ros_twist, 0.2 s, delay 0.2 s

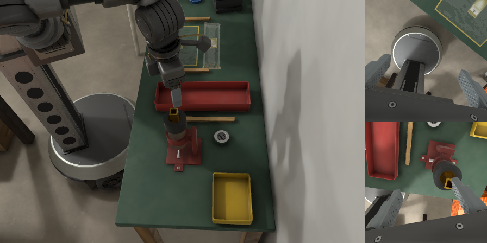R 334 -570 1033, 0 1 -100, 0 -100 -1, 80. L 315 -28 1032, 0 0 -100, 0 -100 0, 110. Base. Camera 239 -1069 1618, 13 56 -82, 94 -32 -7

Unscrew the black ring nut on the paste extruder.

right_twist: {linear: {x: -0.014, y: -0.035, z: 0.000}, angular: {x: 0.00, y: 0.00, z: 0.00}}
right_gripper: {position: 0.080}
left_twist: {linear: {x: 0.000, y: 0.000, z: 0.000}, angular: {x: 0.00, y: 0.00, z: 0.00}}
left_gripper: {position: 0.110}
cmd_vel: {linear: {x: 0.000, y: 0.000}, angular: {z: 0.00}}
